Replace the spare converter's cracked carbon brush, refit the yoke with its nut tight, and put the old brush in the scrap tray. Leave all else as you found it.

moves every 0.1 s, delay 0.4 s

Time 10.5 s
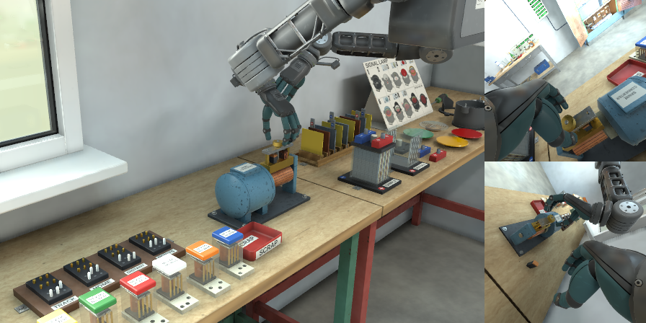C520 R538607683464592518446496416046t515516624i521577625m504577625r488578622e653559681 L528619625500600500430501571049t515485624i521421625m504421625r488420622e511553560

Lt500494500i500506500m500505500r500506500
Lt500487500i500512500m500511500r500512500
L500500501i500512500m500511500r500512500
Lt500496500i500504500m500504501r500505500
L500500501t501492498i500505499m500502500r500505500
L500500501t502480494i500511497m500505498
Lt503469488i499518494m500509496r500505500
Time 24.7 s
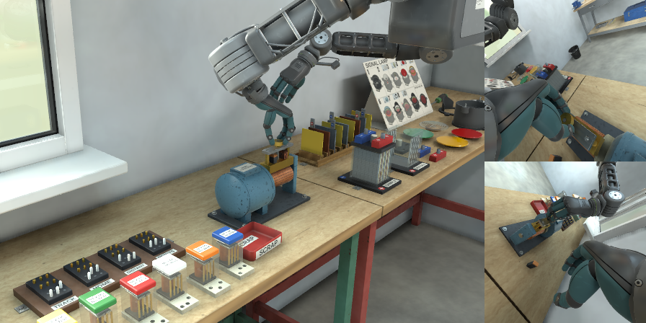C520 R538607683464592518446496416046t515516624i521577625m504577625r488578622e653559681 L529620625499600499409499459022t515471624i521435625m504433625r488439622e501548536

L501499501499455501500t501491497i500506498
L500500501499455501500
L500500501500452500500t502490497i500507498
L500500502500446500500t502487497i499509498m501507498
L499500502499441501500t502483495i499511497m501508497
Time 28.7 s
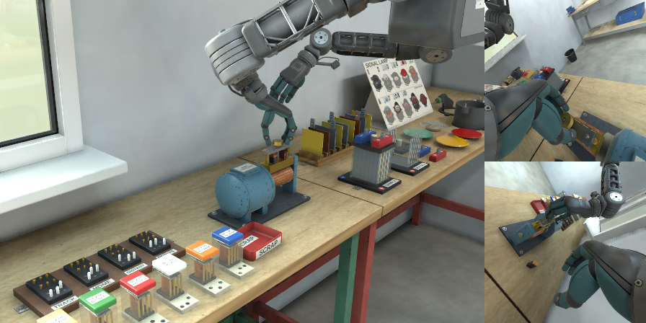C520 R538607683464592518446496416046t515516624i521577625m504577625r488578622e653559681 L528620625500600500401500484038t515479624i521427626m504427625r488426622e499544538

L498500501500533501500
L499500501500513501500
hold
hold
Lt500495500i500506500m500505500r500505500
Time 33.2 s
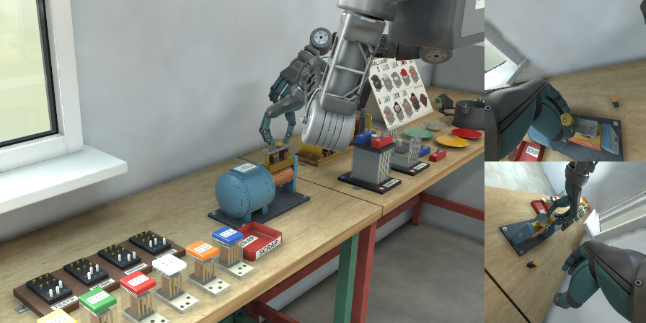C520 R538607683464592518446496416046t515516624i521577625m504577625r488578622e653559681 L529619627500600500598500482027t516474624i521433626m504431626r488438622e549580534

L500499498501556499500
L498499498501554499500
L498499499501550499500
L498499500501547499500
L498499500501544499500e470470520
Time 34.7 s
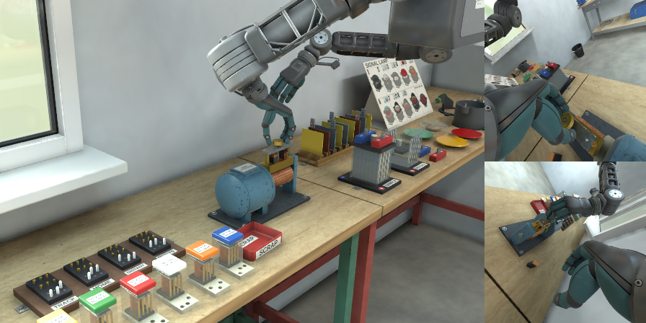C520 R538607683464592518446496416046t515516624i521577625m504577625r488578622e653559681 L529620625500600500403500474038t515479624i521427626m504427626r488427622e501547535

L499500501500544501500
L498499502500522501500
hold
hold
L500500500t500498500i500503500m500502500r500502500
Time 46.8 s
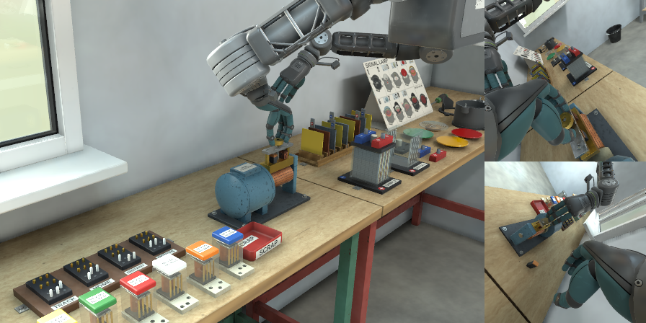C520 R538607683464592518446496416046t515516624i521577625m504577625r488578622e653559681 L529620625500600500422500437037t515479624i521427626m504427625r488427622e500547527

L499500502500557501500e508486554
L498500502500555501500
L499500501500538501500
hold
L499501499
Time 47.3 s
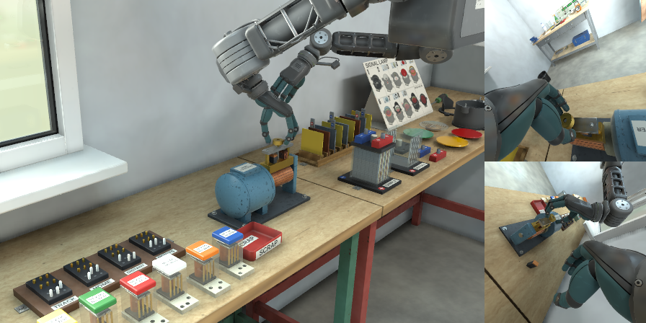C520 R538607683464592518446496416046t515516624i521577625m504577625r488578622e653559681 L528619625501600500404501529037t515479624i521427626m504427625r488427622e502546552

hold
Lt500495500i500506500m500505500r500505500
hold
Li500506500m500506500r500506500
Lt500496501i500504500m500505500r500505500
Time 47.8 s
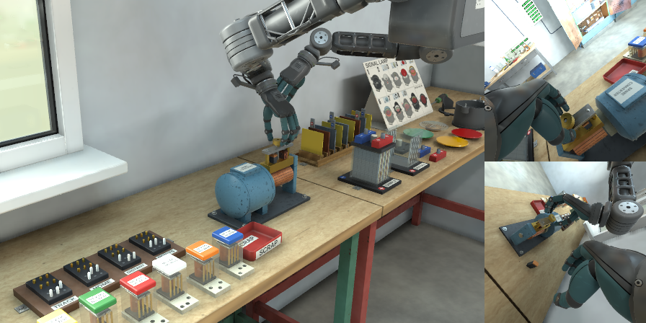C520 R538607683464592518446496416046t515516624i521577625m504577625r488578622e653559681 L528619626500600500433500574037t515479624i521427626m504427625r488427622e505542565

L500500500500499500500
L500500500500495500500t500499500m500501499r500503500
L499500500500490500500t500493498i500506499m501503499r500505500
L500500500500476500500t501486495i499510497m501505498e493502484
L500500499500461500500t502487496i499509497
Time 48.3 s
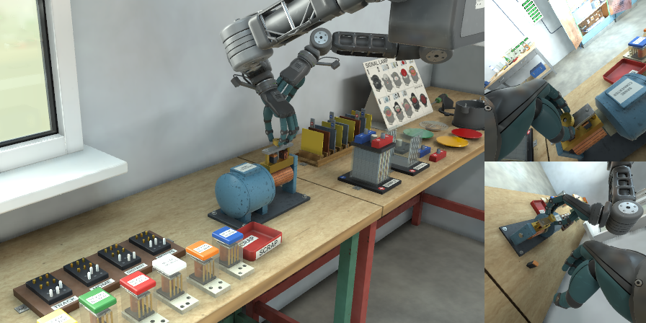C520 R538607683464592518446496416046t515516624i521577625m504577625r488578622e653559681 L528619626500600500433500574026t515474624i521433626m504432626r488433622e505542565

L500500499500451500500t502492498i499506498m500504499
L501499499499448500500t502491498i499507498m500505498
L501499499499447500500t502488497i499509498m500506498e491503451
L501499499500447500500t502485496i499510497
L501499500500447500500t502486496
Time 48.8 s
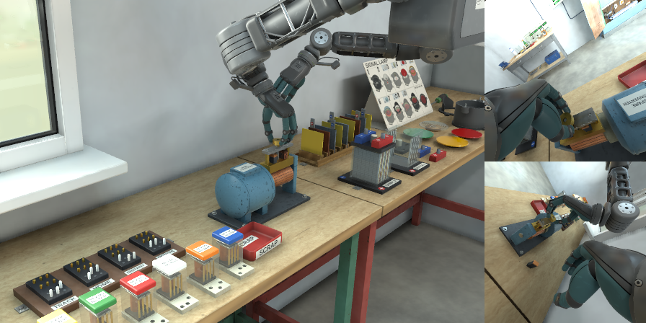C520 R538607683464592518446496416046t515516624i521577625m504577625r488578622e653559681 L528620625500600500413500549023t515472624i521435626m504433626r488439622e503543558

L501499500500447500500t502487496i500509497
L501499500500448500500t502488496e505503457
L502499500501450500500t502489497e518517459
L502499500501456500500t501488497e526527465
L501499500500462500500t502486496i499510497
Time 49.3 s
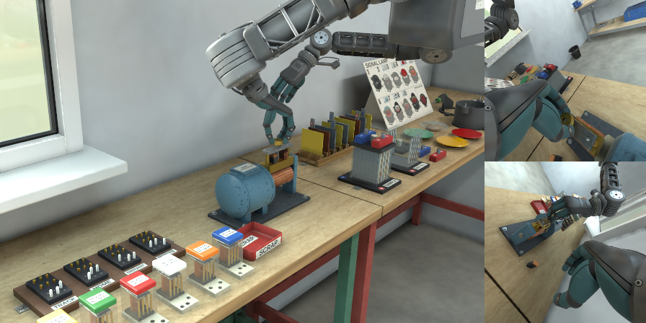C520 R538607683464592518446496416046t515516624i521577625m504577625r488578622e653559681 L529620625499600499408499460022t514471624i521435625m504433625r488439622e499546534

L500499500500466500500t502485496
L500498500500467500500
L501499500500468501500
L500498501499468501500
L500499501499477500500
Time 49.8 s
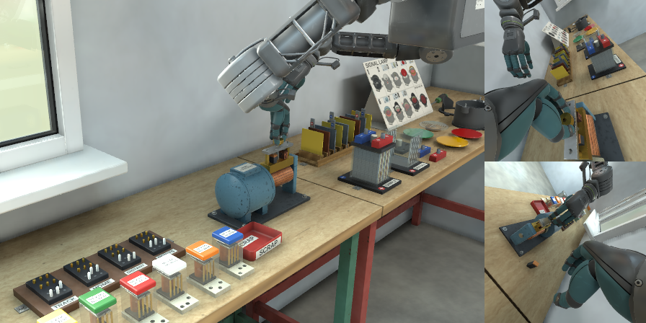C520 R538607683465592518446496416046t515516624i521577625m504577625r488578622e653559681 L530619625501600500467500406022t515471624i521435625m504433625r488439622e507553516

L500499500500489500500t501487496
Lt500488496
Lt500492498i499507498m500504498
Lt500490498i499508498
R500500495498503500500 L500497500t500490498
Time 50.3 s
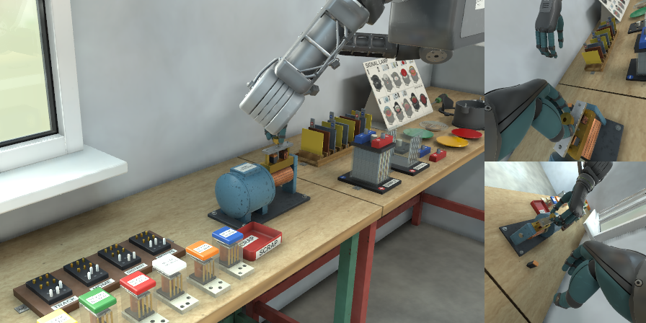C520 R538607683465592518446496416046t515516624i521577625m504577625r488578622e653559681 L530618626501600500519500402022t516471624i521435625m504434625r488439622e518562513

R499500488496508500500 L500492500t501488497i500509498m501505499
R498500477492517500500 L497487497500501500500t500490497i500508498m501504499
R497500466488525500500 L493484493500503500500i500507498
R496501455485532499500e512525467 L485489484500507500500
R496501449484536498500e508533452 L477498475500512500500t501489497m500505498
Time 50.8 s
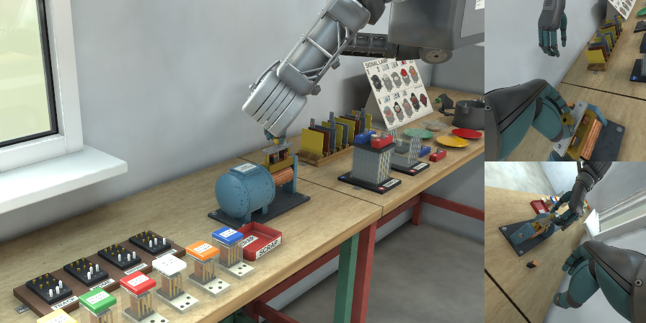C520 R538607683465592518445495417046t515516624i521577625m504577625r488578622e653559681 L530618626500600500521500402023t516472624i521435625m503434625r488439622e518563512

R495500444483540497500e503538437 L469505467500516500500t501487497i499507498m500506498
R495500444484542497500e497537424 L466507463500517500500t501485496i499508498
R494501446485544495500e489530418 L466508464500517500500t500487496i499507498
R494504448487544494500e484519432 L468509465500516500500t500486496i500508498
R492506455490540494500e479509457 L474513473500513500500t500488497
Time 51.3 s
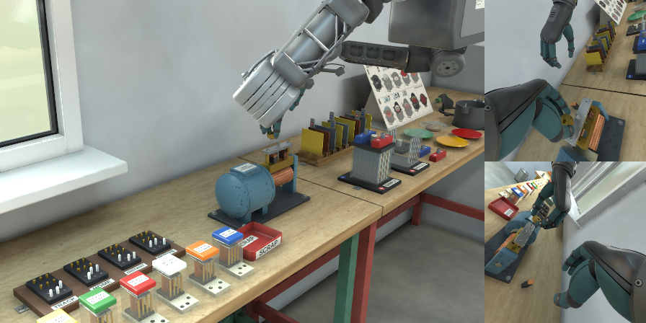C520 R537608665474596513414483452046t515516624i521577625m504577625r488578622e658569668 L525613620500600500512500401022t515472624i521437625m504433625r488439622e513555507

R491509464492535495500e476504478 L483519482500509500500i500507498
R489512473493530495500e472501488 L492522492500505500500t500489497i499506498
R488516477494527495500e469499491 L497520497t499494498i499503499m501504498
R488516482496523495500e472498489 L500515499i499502499
R491514488497518496500e478498486 L501511500t499495499m501504499
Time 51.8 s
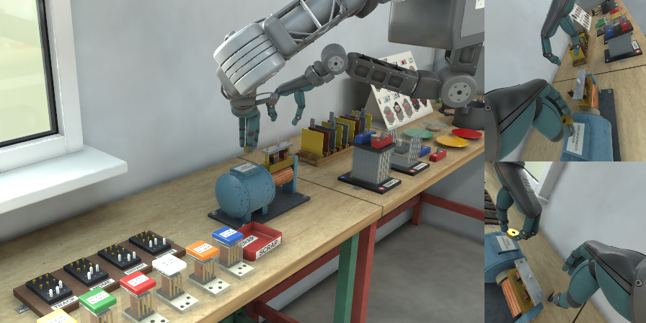C520 R534609637488599502404488527046t515516624i521577625m504577625r488578622e653582635 L508617602500600500484500401021t516471624i522437625m503433625r488439622e505538495

R494509494498510498500 L501507501t500492498i500503499
R497504498499504499500 Lt501488497i500506498m500505498
Lt501487497
Lt501485496i499506498m500505498
Lt501483495i499507498m500506498
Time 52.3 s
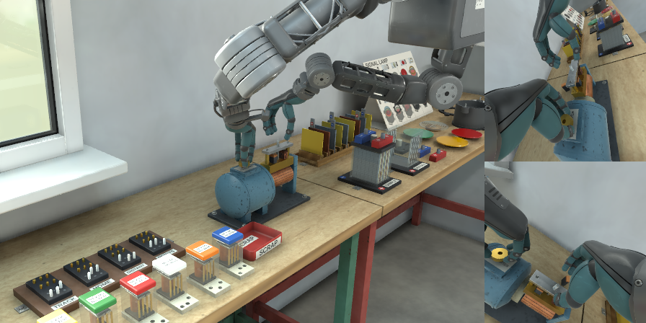C520 R529616626496600497425499566046t515516624i521577625m504577625r488578622e640581628 L506626600500600500479500402022t515472624i521437625m504433625r488439622e506540496

R501504500 Lt500492498i500503499m500503499
R501510500 Lt500501500i501500500m501500500
R501514500 Lt500503500i500498500m500498500r500497500
R500514500 Lt500505500i500496500m500496500r500495500
R500512500 Lt500511500i500487500m500489500r500486500
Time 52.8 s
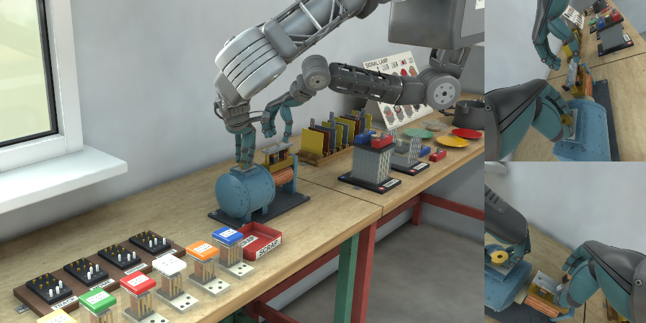C520 R529617626496600496428500569046t515516624i521577625m504577625r488578622e638581627 L506627600500600500479500402021t516471624i521438624m504434625r488439622e506540497

R500511500 Lm500491500
R500508500 Li500491501r500488500
Lt500502501
R500500500 Li499498501
L500500500
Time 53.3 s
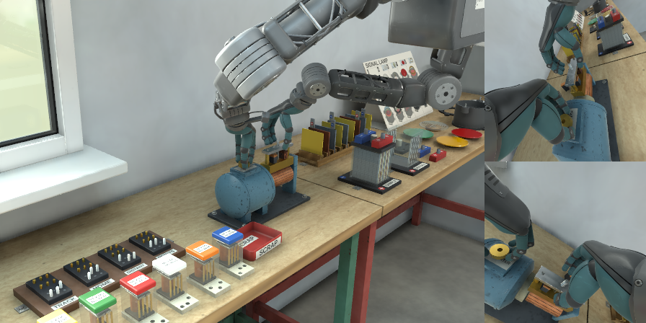C520 R529623626496600496427500569046t515516624i521577625m504577625r488578622e639581627 L506627600500600500479500402031t515477624i521433625m504429625r488434622e506540497

Rt501502500i500499500m500499500 Lm500500501
Rt502514500i501493501m500493502
hold
Ri501493501m500493501
Rt500506500i500493500m500490499
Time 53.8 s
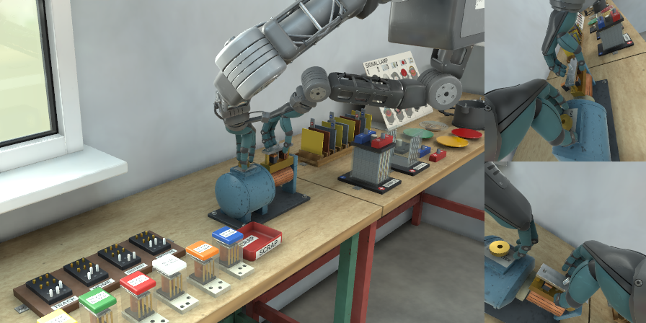C520 R529625626496600496427500569046t515516624i521577625m504577625r488578622e639581627 L506627600500600500479500402046t515484625i521423626m504423625r488422622e506540497

Rt500508500i499492500m500490499
Rt501510499i499491500m500491499
Rt501513497i499493499m500491498
Rt500511497i499490498m500489497
Rt500509498i499488497
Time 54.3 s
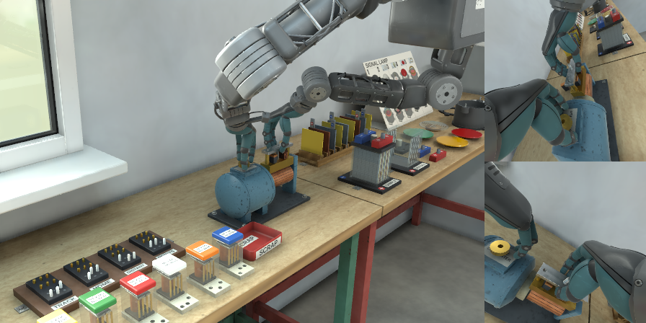C520 R529625625496600496427500569025t516527625i522568626m504566626r488578622e639581627 L506627600500600500479500402046t515483625i521422626m504423626r488422622e506540497

Rt499509497
Ri500490497
hold
hold
R501497499
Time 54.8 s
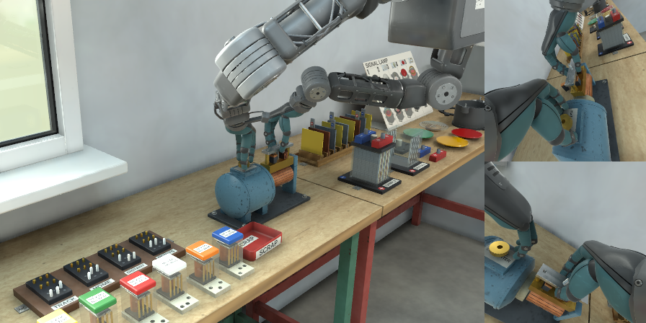C520 R529624626496600496427500569021t516526626i521562626m503562627r488578622e639581627 L506627600500600500479500402046t515483625i521422626m504423626r488422622e506540497

R501493499
R501488499
R501485499
R501481499 L500494500
R500477499 L500486500
R505475504501499501500e501499514 L502477502501498499500
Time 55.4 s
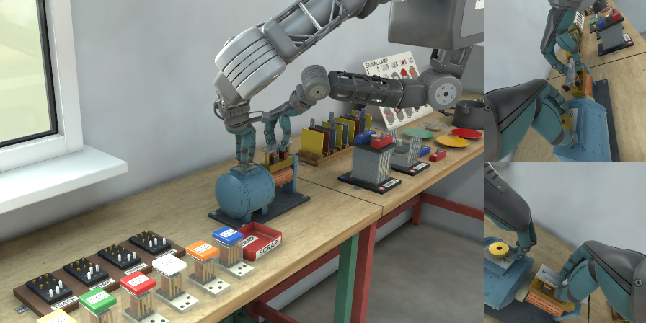C520 R529623626496600496427500569021t515525625i521561626m503561627r488578622e639581627 L506627600500600500479500402046t515483625i521422626m504423626r488422622e506540497

R512476513502497503500e510499530 L505472504501495499500
R521482525504494504500e525499536 L512475513502485497500e508506493
R527489531505492505500e538499530 L521484523504474494500e525532495
R532495534506490506500e548497525 L530494530504464491500e539552501
R534497537507490507500 L533497535504458490500e550562511
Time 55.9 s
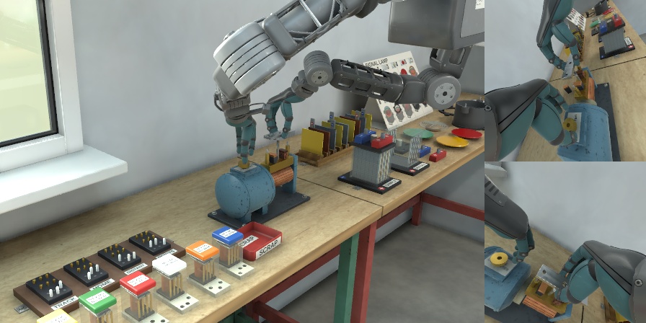C520 R530613627495600497427498568021t515524625i521560626m504561627r488578622e639581628 L507621600501600500481500402046t515483625i521422626m504423626r488422622e506538495

R533496538507490507500 L532497538504455489500
R533496538507490506500 L533497539503454487500
R533496537507490506500 L530501535501458487500
R533496538508490506500 L526508529500466489500
R532496537508490506500 L518518520500477492500
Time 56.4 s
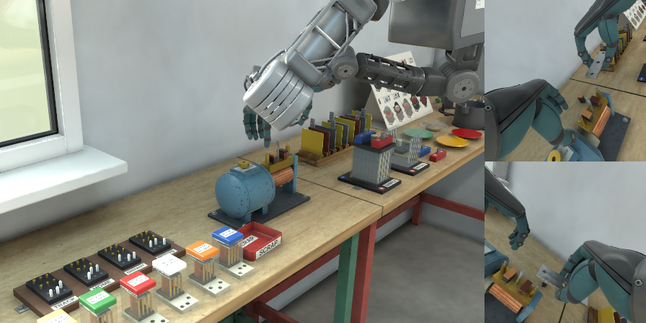C520 R544608644484599505418484555021t515524625i521560626m504561627r488578622e658580644 L519614615510599510535506407046t515483625i521422626m504423626r488422622e519554495

R531497535507491505500 L510526511500488496500
R526497528506493504500e533467523 L503528504
R518498520505495503500 L501525500
R510499512503497502500 L501520500
L500516500e499500501
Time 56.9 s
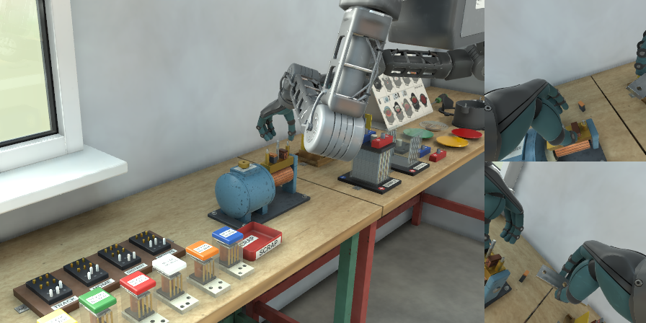C520 R560606663472595514412469537021t515524625i521560626m504560627r488578622e683567661 L532618629520596522582496442046t515483625i521422626m504423626r488422622e548577512

L500511500500500500500
hold
hold
hold
hold
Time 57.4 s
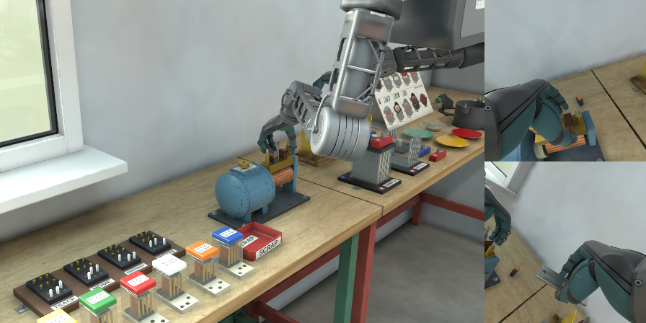C520 R567606671468593518412464529021t515524625i521560626m504560627r488578622e694556668 L533629630520596522582496443046t515483625i521422626m504423626r488422622e552579514

Lt501489499i501509500
Lt501489500i501507501
Li501507501
Li500508500
Li499510499
Li499509499
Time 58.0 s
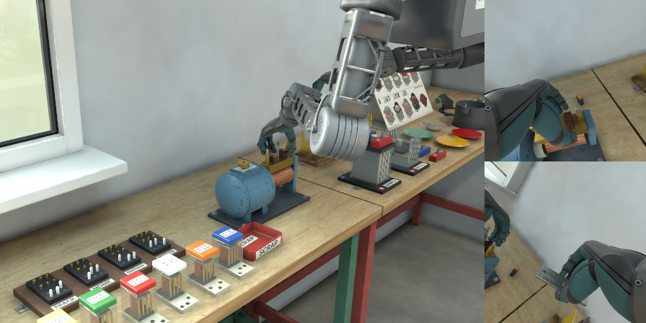C520 R567606671468593518412464529021t515524625i521560626m504560627r488578622e694556668 L533630630520596522582496443044t516482625i521424626m504423626r488422622e551579514

Li499507499
Lt500499499i500510498
Lt500497498
Lt500496498
Lt500494497
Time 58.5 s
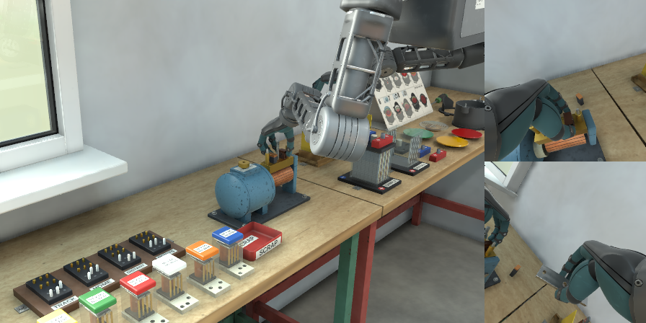C520 R567606671468593518412464529021t515524625i521560626m504560627r488578622e694556668 L532630630520596522582496443029t516474625i521436626m504423626r488422622e551579514

Lt500492498
L501499500t500491498
L500494500
L500488500
L500484500
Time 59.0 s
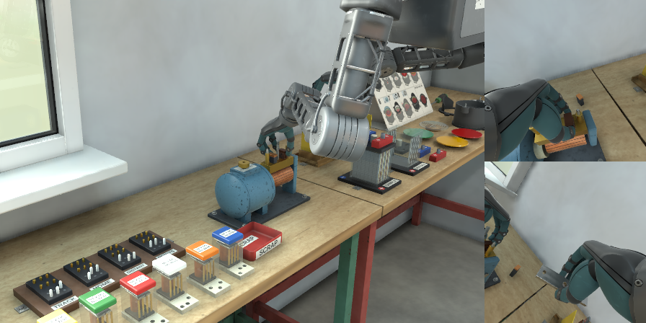C520 R567606671468593518412464529021t515524625i521560626m504560627r488578622e694556667 L532630630519596522582496443029t516474624i522439626m504423626r488422622e551579514

L500482500
L500477500
L500472499
L499467499
L498465496
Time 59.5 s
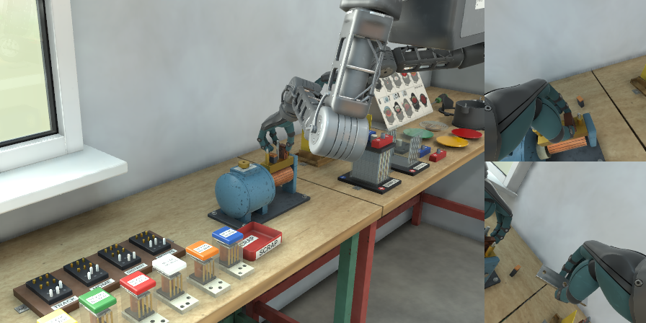C520 R567606671468593518412464529021t515524625i521560626m504560627r488578622e694556668 L532625630520596522582496444028t515473624i522438627m504423626r488422622e551578514

L495469485499498500500e492495489
L490478470499496500500
L485491454500494500500
L483502444500492500500
L482511441499492500500
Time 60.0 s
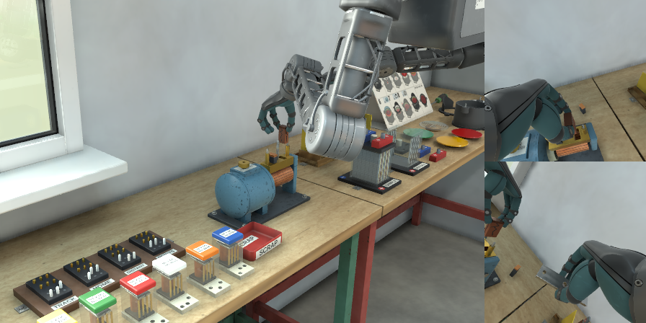C520 R567606671468593518412464529021t515524625i521560626m504560627r488578622e694556668 L532610629520596522583496444028t515473624i522438627m504423626r488422622e549578514

L482517442499492500500e504468445
L482523444500492500500e506465449
L483526445500491501500e509464455
L483528445500491501500e512466462
L483528446500492500500
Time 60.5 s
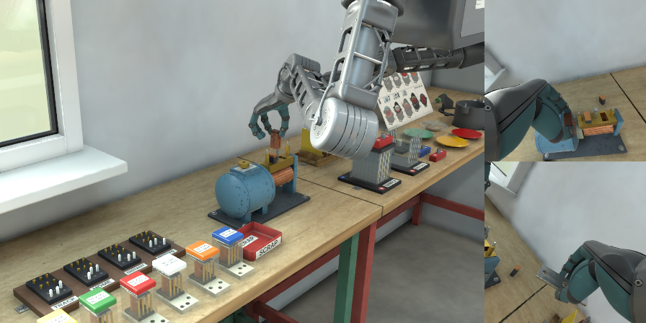C520 R567606671468593518412464529021t515524625i521560626m504560627r488578622e694556667 L524608604517596523589495454028t515473624i522438627m504423626r488422622e549569492

L483528445500492500500
L483528447500492500500
L486529454500493500500
L489529465500494501500e515494495
L493530478
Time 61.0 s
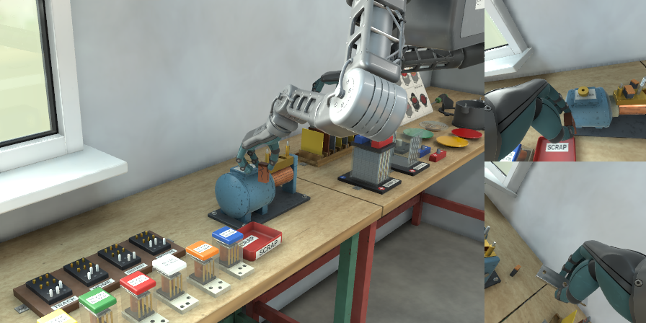C520 R567606671468593518412464529021t515524625i521560626m504560627r488578622e694556668 L516622576513596526594496467028t515473624i522438627m504423626r488422622e554551470

L496529488500498500500
L498526495
L500521498499499500500
L501512500
L500504501
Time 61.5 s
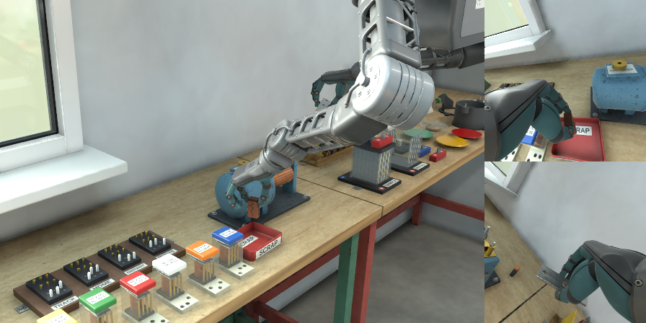C520 R567606671468593518412464529021t515524625i521560626m504560627r488578622e694556667 L510638557511595528597496476028t515473624i522438627m504423626r488422622e562546465

R500499500
hold
L500501500
L501506503
L503512505
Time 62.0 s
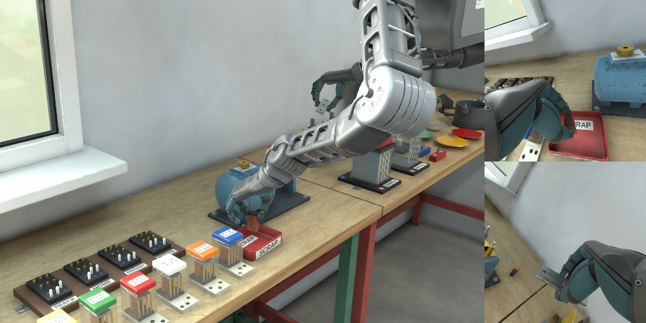C520 R567606671468593518412464529021t515524625i521560626m504560627r488578622e694556667 L510644556510596527597496477028t515473624i522438627m504423626r488422622e564549468

L505518508
L505520509
L503517507
L502512504
L501509501
